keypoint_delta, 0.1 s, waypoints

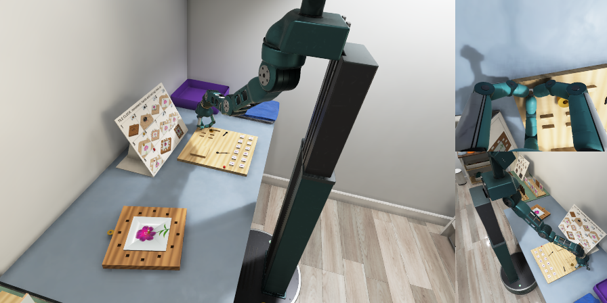R -64 844 1336, 0 100 1, 58 1 -82, 10, tips 0 -13 136, 11 7 136, -12 7 136. Base. Camera 857, 5 60 80, 100 -9 0

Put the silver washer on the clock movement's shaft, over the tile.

R494452474507500489496499505t500503498i495497497m504498498
